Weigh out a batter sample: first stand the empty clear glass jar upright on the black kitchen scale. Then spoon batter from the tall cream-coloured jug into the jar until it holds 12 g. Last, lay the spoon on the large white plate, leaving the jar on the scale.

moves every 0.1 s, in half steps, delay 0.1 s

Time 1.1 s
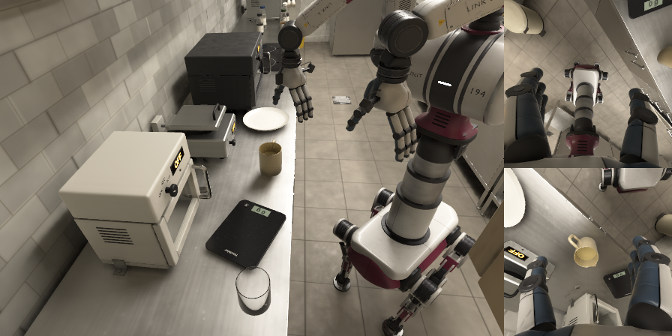C539 R525621481500600500561500420126t500425645i523574647m500574647r477574647e589517470 L568602401500600500439500579126t500576645i523426647m500426647r477426647e643516400

hold
R500500498
R500504492496500500500
R499508482492500498500
R499510472488502498500e488500504
R497514460482502499500e486502506
R496516446476504499500e480502511
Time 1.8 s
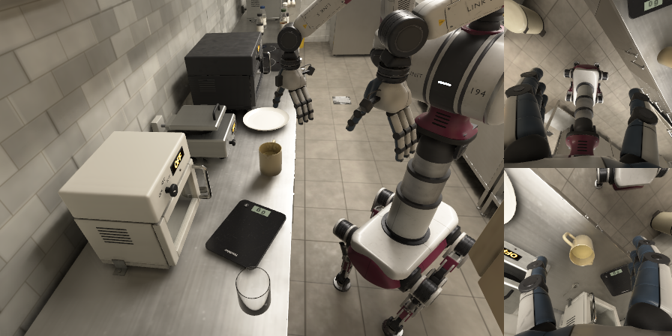C539 R524622477501600495560495420126t500425645i523574647m500574647r477574647e588517471 L568602401500600500439500579126t500576645i523426647m500426647r477426647e643516400

R496518436472506497500e477500515
R495516426466506497500e473500519
R493512416462508499500e469500523
R491508410458512499500e465500525
R489502404456516498500e461502529
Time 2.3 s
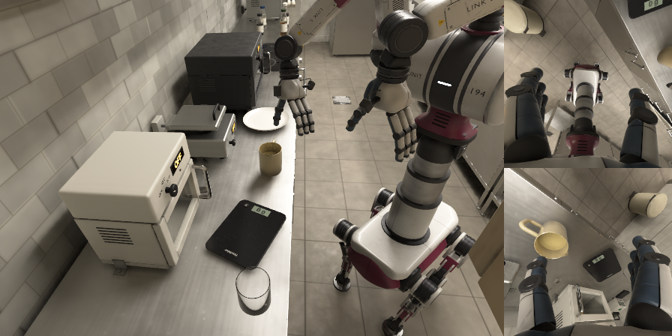C539 R523626459501595469556473421126t500425645i523574647m500574647r477574647e581518474 L568602401500600500439500579126t500576645i523426647m500426647r477426647e643516400

R485494402452518496500e457506532
R477486403450522496500e455508536
R473478405450528496500e453510538
R467470411450532496500
R459464419450536494500
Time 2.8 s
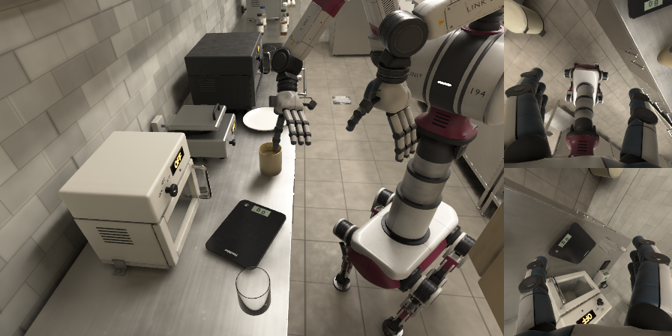C539 R518624432494574433540440431126t500425645i523574647m500574647r477574647e571520482 L568602401500600500439500579126t500576645i523426647m500426647r477426647e643516400

R454462432452540490500e452518544
R446462444453544486500e450520548
R442460458455548484500e452522548
R439464472459550479500e456522546
R439470486463550475500e456526546
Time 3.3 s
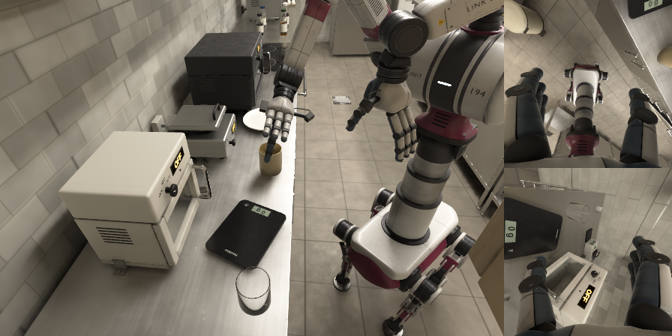C539 R504613415470542415510412453126t500425645i523574647m500574647r477574647e559524493 L568602401500600500439500579126t500576645i523426647m500426647r477426647e643516400

R440478498465550471500e458528548
R444488508469550467500e462530547
R450496514473548463500e466530547
R459500519475546461500e468530547
R467508523477542459500e470532545
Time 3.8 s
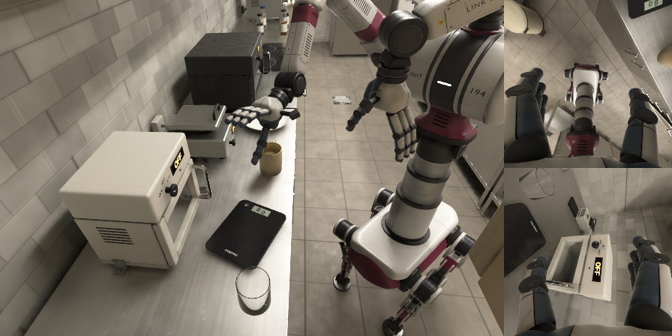C539 R488608415442530424470406486126t500425645i523574647m500574647r477574647e548532506 L568602401500600500439500579126t500576645i523426647m500426647r477426647e643516400

R475514523478538455500e474532545
R483516523478534455500e478532545
R493514520480530455500e479530543
R499512516480526455500e481530541
R502510514480522457500e485528539
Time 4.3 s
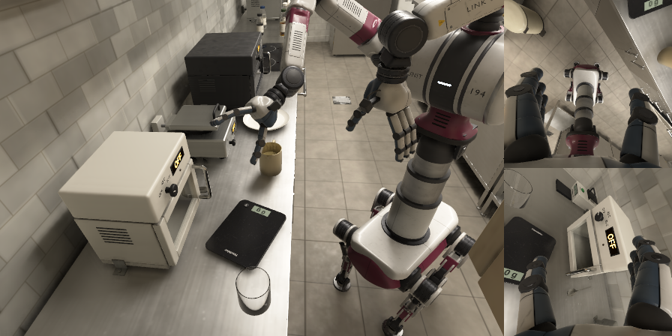C539 R482612421433542438436426519126t500425645i523574647m500574647r477574647e542540518 L568602401500600500439500579126t500576645i523426647m500426647r477426647e643516400

R506510512481518459500e487528536
R510506508483514463500e489526534
R512502506483512465500e491524530
R512498504483510469500e493522528
R510496502485508473500e495520524
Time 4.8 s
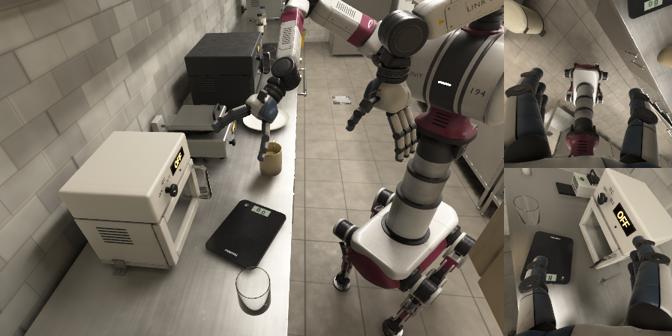C539 R485614424441555440419459542126t500425645i523574647m500574647r477574647e538547527 L568602401500600500439500579126t500576645i523426647m500426647r477426647e643516400

R508496502487506476500e497516520
R508496500489506482500e497514516
R508494500492504486500e498510512
R506496500494502490500e498506508
hold
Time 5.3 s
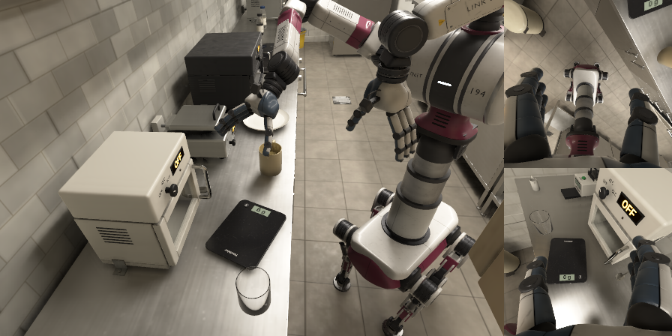C539 R487613424449558437416481550126t500425645i523574647m500574647r477574647e538551532 L568602401500600500439500579126t500576645i523426647m500426647r477426647e643516400

R500500500500500498500
hold
hold
hold
R500508500e504502496 L500508500e500510500
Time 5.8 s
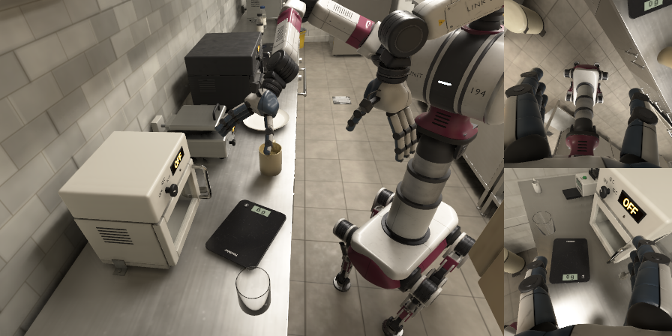C539 R488613424450559436416483551126t500425645i523574647m500574647r477574647e538551533 L568602401500600500439500579126t500576645i523426647m500426647r477426647e643516400

R500524500e506504490 L500524500e498524498
R498540498e508512486 L500540498e498536496
R498552498e503522484 L498550498e494542496
R498556500e500528486 L498554498e492544494
R500552500500500498500e498530488 L498550500502500498500e492542494
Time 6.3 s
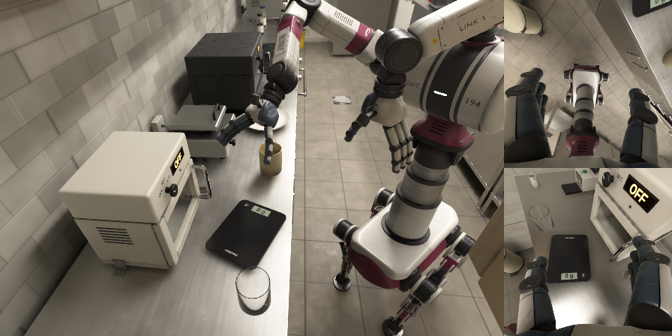C539 R487622424450559436416483551126t500425645i523574647m500574647r477574647e538554530 L568611401500600500439500579126t500576645i523426647m500426647r477426647e642522399

R500546500e498530490 L498544500e494540494
R500542498e498530492 L500542498e498538494
R500542498e498530492 L500542500e498538492
R500542500e496530492 L500542500e498538492
R500540500e498528494 L500540500e498536492
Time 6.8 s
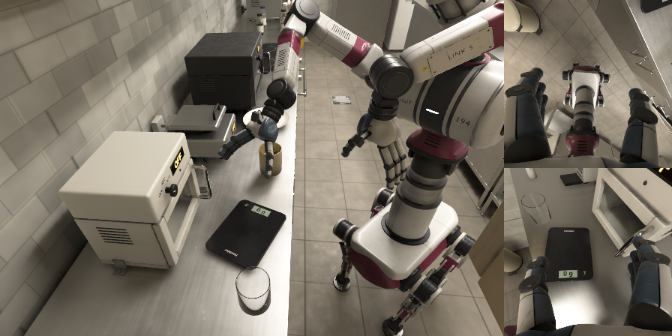C539 R487635424451559436415484551126t500425645i523574647m500574647r477574647e538562528 L568623401501600501439500579126t500576645i523426647m500426647r477426647e641533398

R500534500e500524494 L500534500e502534494
R502522502e506514494 L502524502498500502500e506530494
R502504502500500502500e512498496 L504508504e510516488
R504494502e510490496 L504496502e506504488
Re504492496
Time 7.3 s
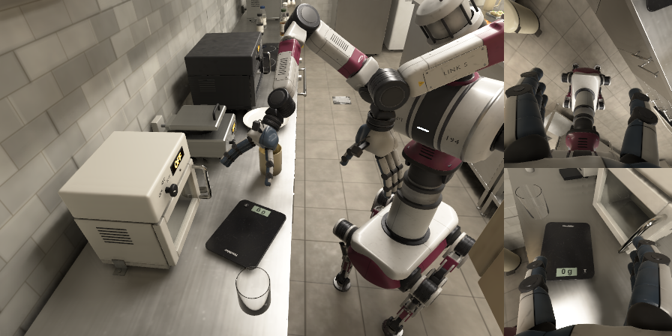C539 R487640424450559436416483551126t500425645i523574647m500574647r477574647e538567526 L568629401500600500439500579126t500576645i523426647m500426647r477426647e642541395

R500504500
hold
hold
Ri500504499r500504499
Ri500512494r500512494
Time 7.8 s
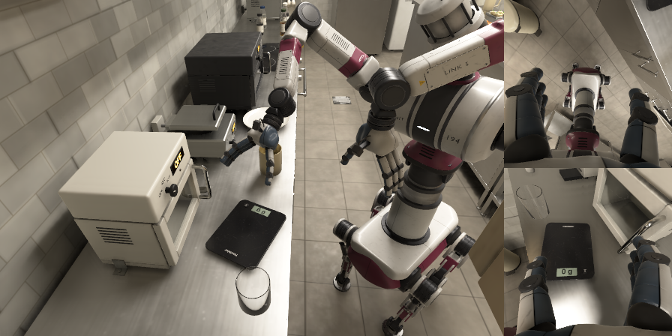C539 R488640424450559436416483551126t500425645i523574647m500574647r477574647e539565526 L568629401500600500439500579126t500576645i523426647m500426647r477426647e642541395

Ri500518490r500518490 L498502500
Ri500517490r500517490
Ri500513491r500513491
Ri500511492r500511492
Ri500509493r500509493
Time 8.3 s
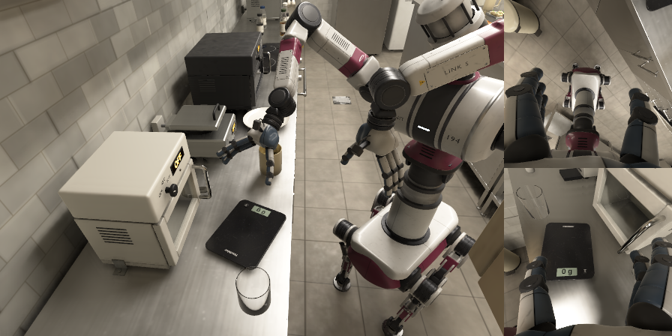C539 R488640424450559436416483551126t500424645i523595635m500574647r477595635e539565526 L568629401500600500439500579126t500576645i523426647m500426647r477426647e642541395

hold
Rt500503500m500498500 Lt500497500i500503500m500503500r500503500
R492502508500506500500t500511500m500489500 L492506488500504506500t500495500i500505500m500505500r500505500
R481506519500512500500t500512500m500488500 L479512475501510516500t500495500i500505500m500505500r500505500
R467510527500518500500t500510499m500489499 L464520457499516526500t500496500i500505500m500505500r500505500
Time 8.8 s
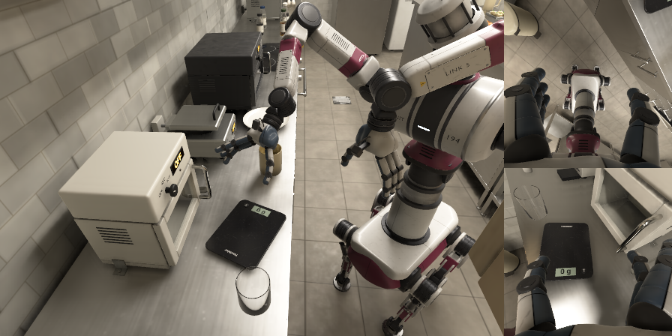C539 R486640425448559438417483553118t500431646i523602629m500566647r477602629e539566526 L567630400497600500441498581124t500572645i523430647m500430647r477430647e642541394

R457512534500524500500t500508499m500490499 L452526444499520534500t500497500i500501500m500501500r500501500
R453514540500528500500t500507500m500489500 L446532436499522540500t500496501i500502500m500502500r500502500e508518434
R451514540500528500500t500506500m500488500 L442532432499522542500t500501500
R451516540502528498500t500506500m500488498 L443534430497522542500t500497501i500502500m500502500r500502500
R451518542502528496500t500508500m500488493 L441534430496522544500t500500499i500500499m500500499r500500499
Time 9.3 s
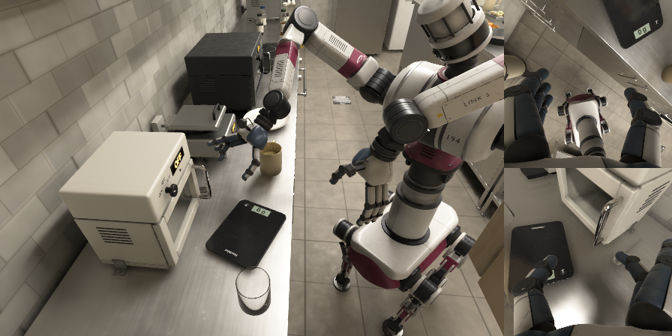C539 R475643435436559451431484570089t500442645i523603629m500549646r477602629e537569528 L552637384465594504461482590117t500569646i523434647m500434647r477434647e643545380

R455520542502526492500t500508499m500487487 L442534432492522544500t500496500i500502500m500502500r500502500
R457524542504522486500t500509500m500495494 L441534430490520544500t500500499i500499500m500499500r500499500
R457530542505520482500t500509497m500496493 L441534430490518544500
R461534539507520478500t500510494m500498496e503484462 L442534430490518544500
R461534537507520474500t500510490e498490456 L441536430488518544500
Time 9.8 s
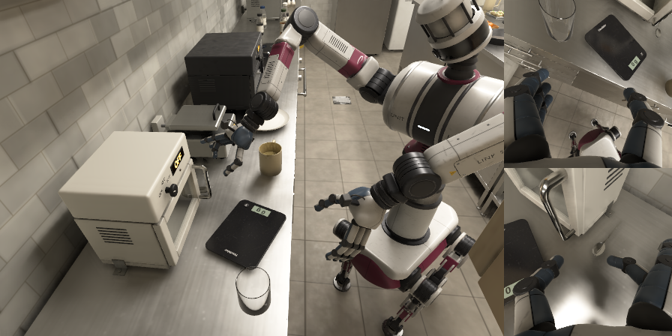C539 R463650447435568467446489583063t500454644i523603629m500534635r477603629e537568524 L536646367433574508487478597115t500567645i523434647m500434647r477434647e641556362

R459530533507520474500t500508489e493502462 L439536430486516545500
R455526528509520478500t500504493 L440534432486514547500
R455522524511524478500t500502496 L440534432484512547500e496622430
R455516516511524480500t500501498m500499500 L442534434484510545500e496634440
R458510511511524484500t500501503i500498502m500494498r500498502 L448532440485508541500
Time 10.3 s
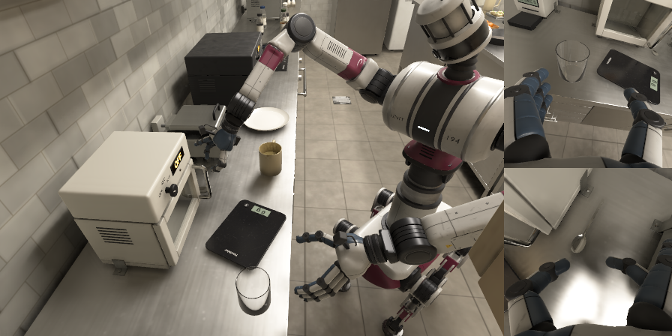C539 R452658455447583484461493592051t500465632i523603629m500533633r477603629e533571515 L519654349411544511508490599116t500567645i523434647m500434647r477434647e639583342

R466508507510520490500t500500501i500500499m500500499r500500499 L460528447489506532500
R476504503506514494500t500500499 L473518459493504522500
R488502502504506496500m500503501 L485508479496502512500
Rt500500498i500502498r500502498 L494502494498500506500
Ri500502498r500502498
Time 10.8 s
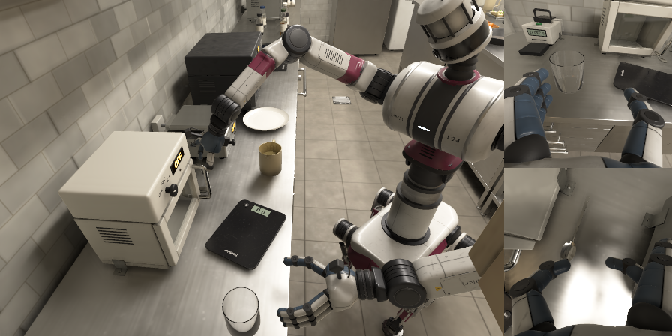C539 R445659457453588496472490595050t500465631i523599632m500533632r477599632e529577507 L511658340404525513513500599116t500567645i523434647m500434647r477434647e638608335

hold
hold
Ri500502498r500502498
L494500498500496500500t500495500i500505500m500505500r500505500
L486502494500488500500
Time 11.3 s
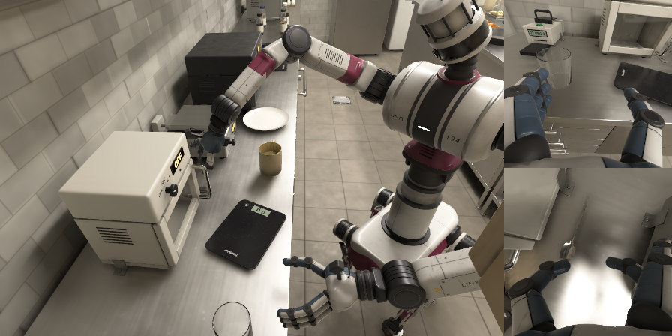C539 R445659457453588496472489595050t500465630i523597634m500533632r477597634e529577507 L511659339404525512513500599115t500567645i523434647m500434647r477434647e638609335

Ri500503498r500503498 L478506493500480500500i500505500m500505500r500505500
L468510487500468500500t500496501i500502500m500502500r500502500
Ri500504497r500504497 L459510477500458500500t500501500
Ri500504496r500504496 L453514472500452498500t500498501i500502500m500502500r500502500
L449516470498452498500t500501500i500501500m500501500r500501500
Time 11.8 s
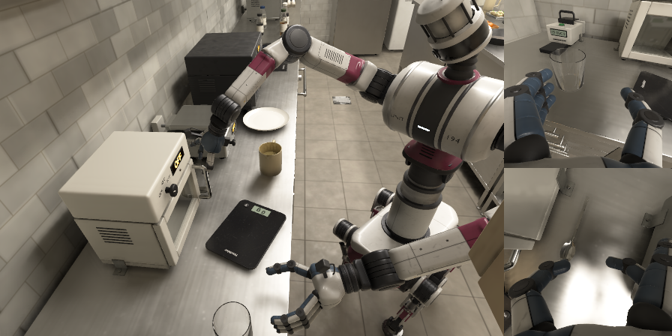C539 R445659457453588496472489595050t500465630i523600632m500533632r477600632e529577507 L503661336404524488487499599105t500562645i523439647m500439647r477439647e627603343

Ri500503497r500503497 L443514472498464500500t500496500i500502500m500502500r500502500
L439516476t500500499i500499500m500499500r500499500
L441520478500494500500i500499500m500499500r500499500
R500500498 L447518480
L455514486
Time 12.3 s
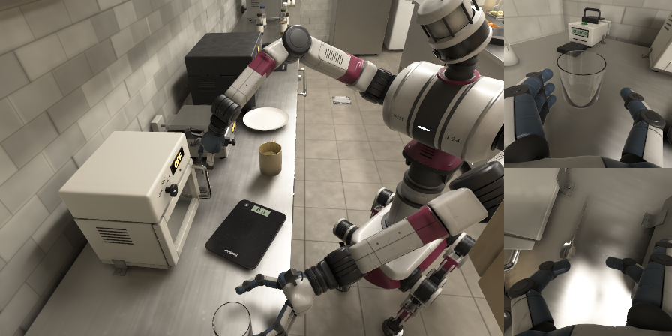C539 R445659457453588496472489595050t500465630i523599632m500533632r477599632e529577507 L488665328408525468467500594104t500561645i523440647m500440647r477440647e610609359

R500500500 L464512487
L476510491
Ri500504496r500504496 L490504496
hold
hold
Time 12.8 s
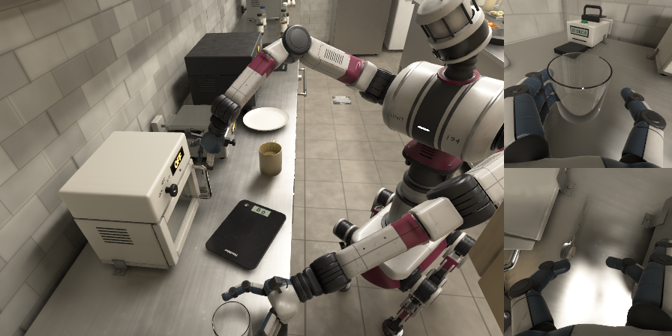C539 R445659457453588496472489595050t500465630i523599632m500533632r477599632e529577507 L481667326409525468467500594105t500562645i523440647m500440647r477440647e605622366

L498500492
L495500484
L495498484
L498498486
L500498490
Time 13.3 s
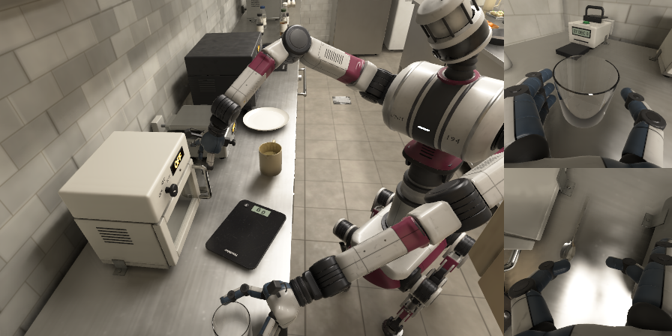C539 R445659457453588496472489595050t500465630i523600632m500533632r477600632e529577507 L481667324409525468467500594105t500562645i523440647m500440647r477440647e605626367

hold
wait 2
Lt500495500i500504500m500504500r500504500
Lt500494500i500505500m500505500r500505500
Li500505500
Li500505500m500505500r500505500
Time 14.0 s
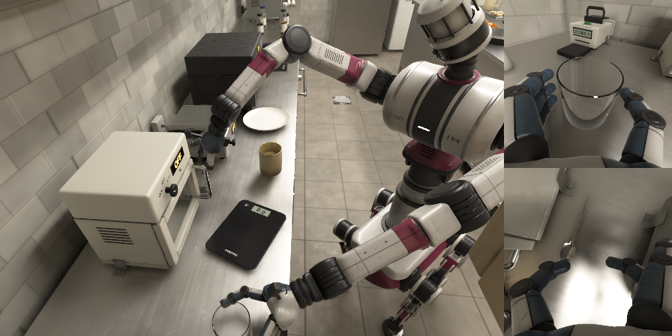C539 R445659457453588496472489595050t500465630i523600632m500533632r477600632e529577507 L481667323409525468467500594099t500559645i523443647m500443647r477443647e605627367

Li500505500m500505500r500505500
Lt500498500i500505500m500505500r500505500
Lt500497500i500505500m500505500r500505500
Lt500496500i500505500m500505500r500505500
Lt500496500i500505500m500505500r500505500
Lt500496500i500505500m500505500r500505500
Lt500496500i500505500m500505500r500505500
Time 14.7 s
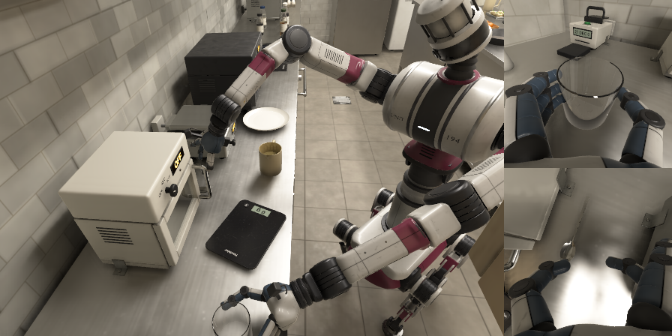C539 R445659457453588496472489595050t500465630i523600632m500533632r477600632e529577507 L481667323409525468467500594083t500554645i523453647m500453647r477453647e605627367

Lt500495500i500505500m500505500r500505500
Lt500495500i500505500m500505500r500505500
Lt500500501i500505500m500501500r500505500
Li500505500r500499500
Lt500494500i500501500m500502500r500502500
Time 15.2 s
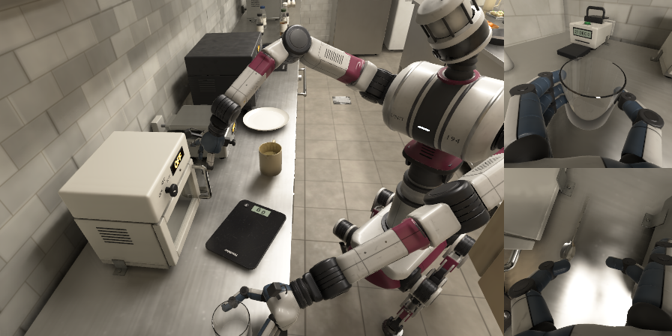C539 R445659457453588496472489595050t500465630i523600632m500533632r477600632e529577507 L481667323409525468467500594077t500551645i523459647m500457647r477458647e605627367

Lt500484500i500504500m500506500r500505500
Lt500477498i500508499m500510499r500510499
Lt500477498i500510499m500511499r500511499
Li500512499m500513499r500513499
hold
hold
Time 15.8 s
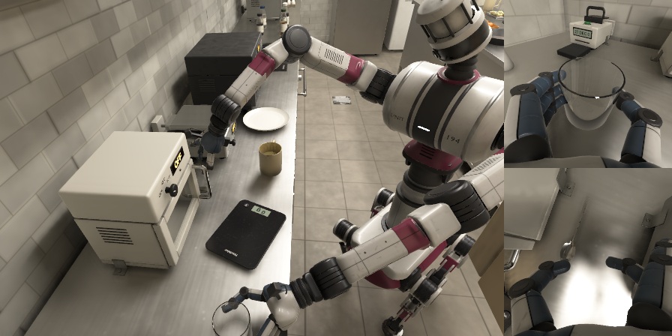C539 R445659457453588496472489595050t500465630i523600632m500533632r477600632e529577507 L481667323409525468467500594073t500548645i523459647m500457647r477458647e605627367

L504480504
L510458510
L517442525500504500500
L522446547500510500500
L517464571500518498500
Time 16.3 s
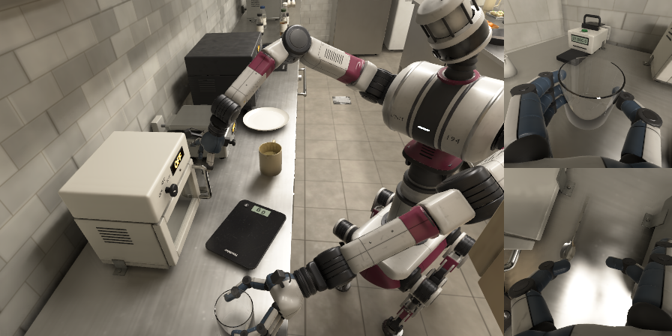C539 R445659457453588496472489595050t500465630i523600632m500533632r477600632e529577507 L483658327408524470469500595073t500548645i523459647m500457647r477458647e606614363

L509486590500524498500
L505496598502526498500
L506496600502526500500
L506494600500526500500e508482496
L506496600500526500500
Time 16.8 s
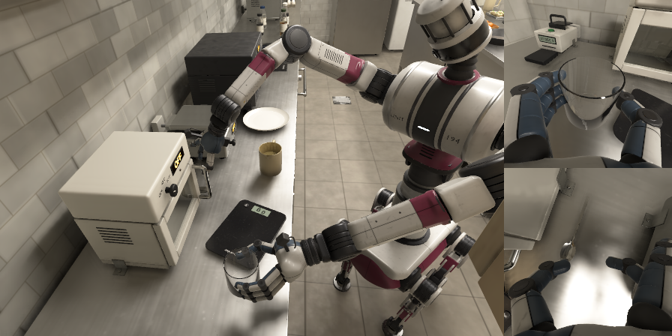C539 R445659457453588496472489595050t500465630i523600632m500533632r477600632e529577507 L486655351404525489489500599073t500548645i523459647m500457647r477458647e611602359

L506496600500526500500
L507500598500526500500
L505502598500526500500
L505504598500526502500
L505506592502524502500
